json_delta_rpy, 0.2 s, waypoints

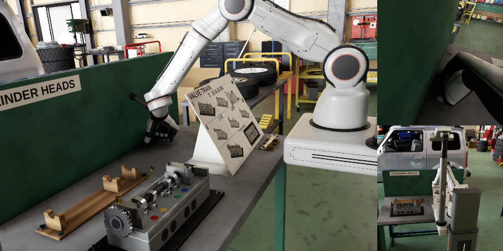R 780 -7 2, 45 7 -89, 3 -100 -6, 0, tips 24 51 154, 26 81 157, 9 62 94, -14 58 83, -30 58 76. Base. Camera -13 1051 476, 47 -83 -29, -88 -48 -6

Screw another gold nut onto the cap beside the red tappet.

{"arm": {"position": {"x": -12.4, "y": 18.7, "z": 13.6}, "rotation": {"roll": -0.2, "pitch": 0.8, "yaw": 1.3}, "thumb": {"thumb_x": 0.0, "thumb_y": 2.0, "thumb_z": -1.0}, "index": {"index_x": 0.1, "index_y": -2.3, "index_z": -1.6}, "middle": {"middle_x": 0.0, "middle_y": 0.5, "middle_z": -0.9}, "ring": {"ring_x": -1.0, "ring_y": 2.1, "ring_z": -0.5}, "little": {"little_x": 0.5, "little_y": 0.2, "little_z": -0.9}}, "base": {"forward": 0.0, "left": 0.1, "turn_left": 0.0}}
